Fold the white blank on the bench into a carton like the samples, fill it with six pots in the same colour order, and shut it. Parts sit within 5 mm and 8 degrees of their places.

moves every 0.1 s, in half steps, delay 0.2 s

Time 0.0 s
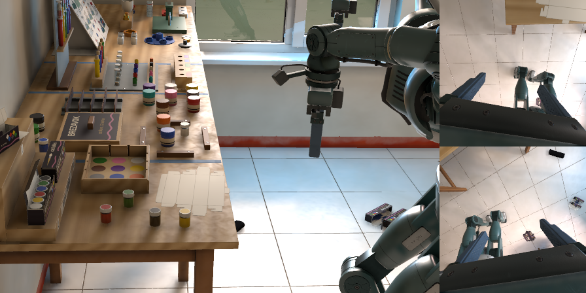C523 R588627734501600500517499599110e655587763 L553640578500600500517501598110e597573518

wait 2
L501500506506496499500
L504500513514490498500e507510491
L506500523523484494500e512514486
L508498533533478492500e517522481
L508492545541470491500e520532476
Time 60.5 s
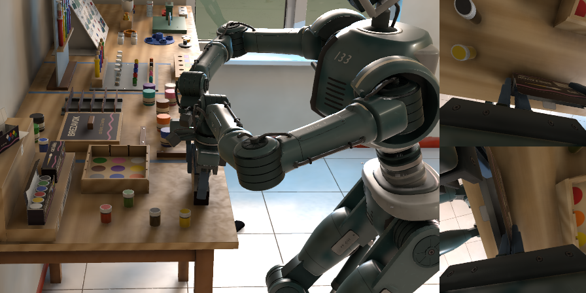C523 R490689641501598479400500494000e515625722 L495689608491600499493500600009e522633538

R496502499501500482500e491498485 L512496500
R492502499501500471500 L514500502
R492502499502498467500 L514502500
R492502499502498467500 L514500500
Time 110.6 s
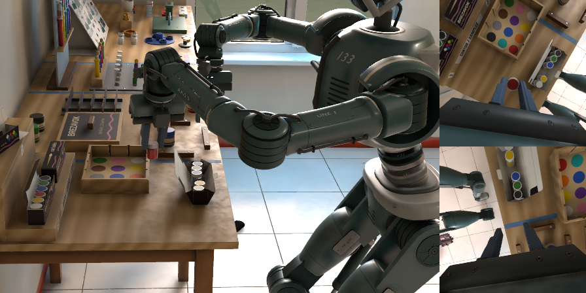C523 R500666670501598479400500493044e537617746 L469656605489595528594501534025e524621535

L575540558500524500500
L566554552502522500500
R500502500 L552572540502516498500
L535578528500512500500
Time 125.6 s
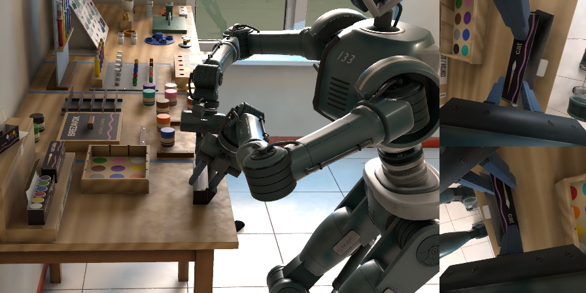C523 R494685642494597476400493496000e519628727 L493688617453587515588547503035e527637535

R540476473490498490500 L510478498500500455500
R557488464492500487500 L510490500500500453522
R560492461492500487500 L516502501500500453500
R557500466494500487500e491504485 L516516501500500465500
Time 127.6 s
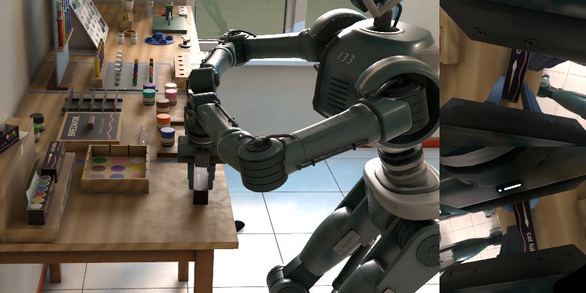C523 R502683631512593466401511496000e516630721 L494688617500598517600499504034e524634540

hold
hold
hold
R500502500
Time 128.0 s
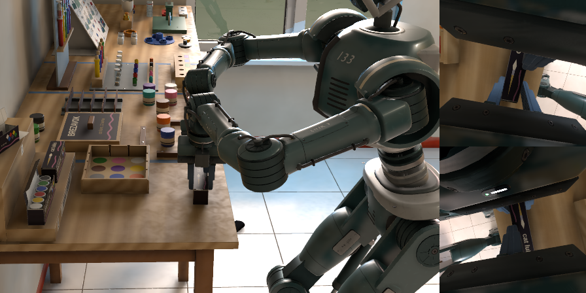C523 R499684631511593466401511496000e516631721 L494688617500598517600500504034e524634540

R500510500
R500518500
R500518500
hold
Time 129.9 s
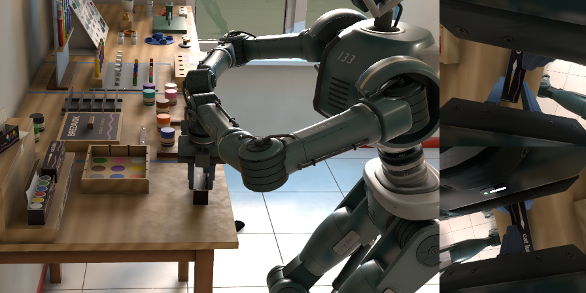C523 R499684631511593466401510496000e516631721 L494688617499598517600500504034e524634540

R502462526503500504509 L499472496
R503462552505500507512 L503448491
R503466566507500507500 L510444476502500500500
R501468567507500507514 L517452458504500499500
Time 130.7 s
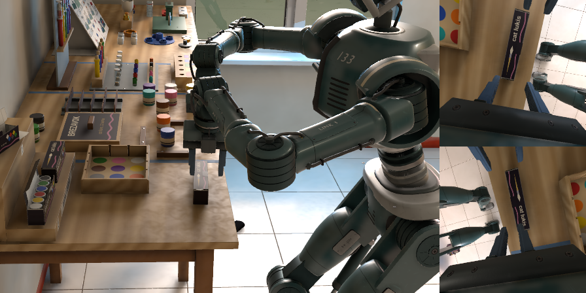C523 R500673646505596472400505497023e522624733 L498675610499598520600500504054e527629531

R503482538505500503500e522478523 L513476471
R500492514e507490507
Re500500500 L500500498
hold
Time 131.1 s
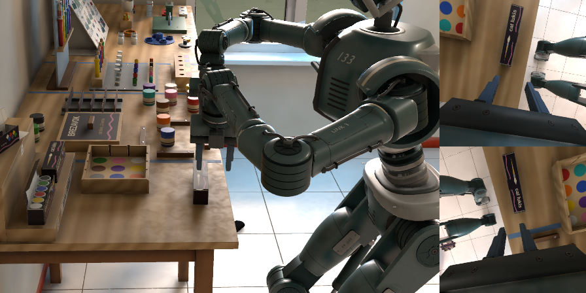C523 R500667658501597476400500496030e529619740 L501667601499597524600500504054e533627522

hold
hold
hold
hold
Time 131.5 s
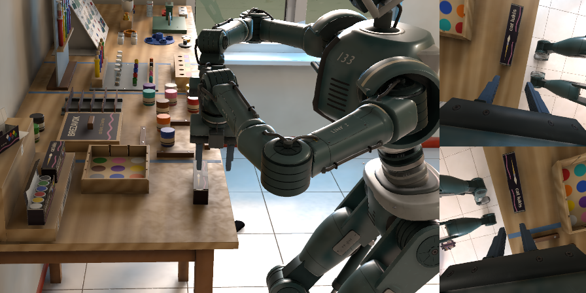C523 R500667659501597476400500496030e530619741 L502667601499597524600500504054e533627522

hold
hold
hold
hold
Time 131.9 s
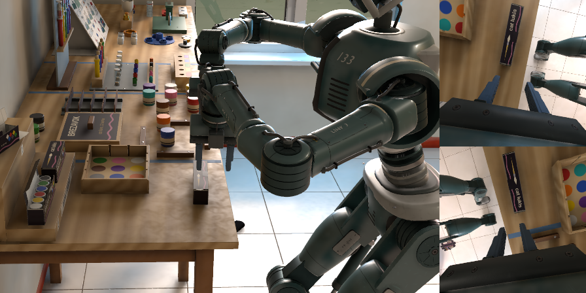C523 R500667659501597476400500496030e529619740 L501667601499597524600500504054e533627522

hold
hold
hold
hold
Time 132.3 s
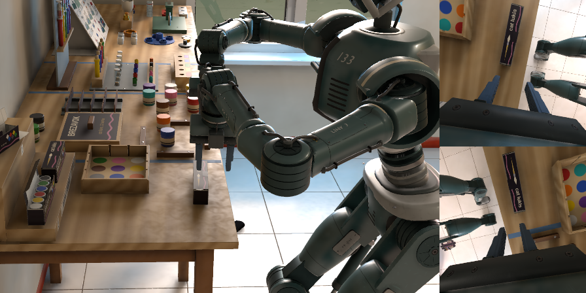C523 R500667659501597476400500496030e529619740 L501667601499597524600500504054e533627522

done
